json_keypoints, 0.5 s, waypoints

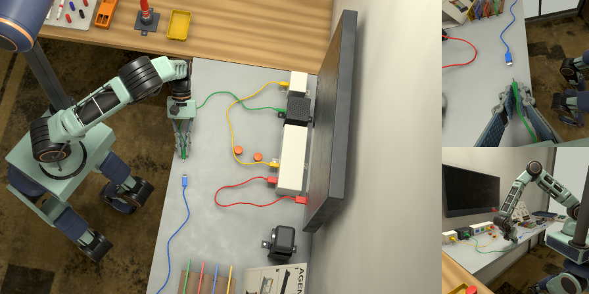R 295 272 23, 42 -58 -69, -81 -58 -1, 10. Base. Camera 735 -241 1721, -18 32 -93, 83 56 3
{"arm": {"points": [244.3, 341.6, 106.0, 307.5, 280.7, 22.7, 282.7, 262.9, 22.5]}, "base": [0.0, 0.0, 0.000]}

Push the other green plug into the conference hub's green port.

{"arm": {"points": [243.8, 339.5, 146.6, 311.7, 285.3, 63.2, 297.5, 271.3, 63.1]}}
